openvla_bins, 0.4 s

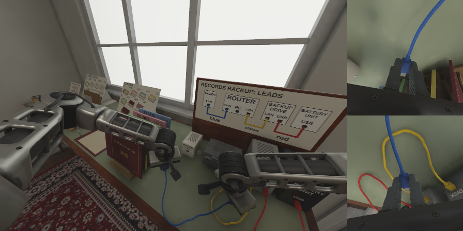R 203 286 393, 30 77 56, -31 -48 82, 15. L -40 223 505, -7 70 71, -97 12 -21, 15. Base. Camera 522, 0 -87 -50

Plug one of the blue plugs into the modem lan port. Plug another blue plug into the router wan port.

124 112 156 129 84 102 0 154 117 146 130 179 159 0 128 128 128
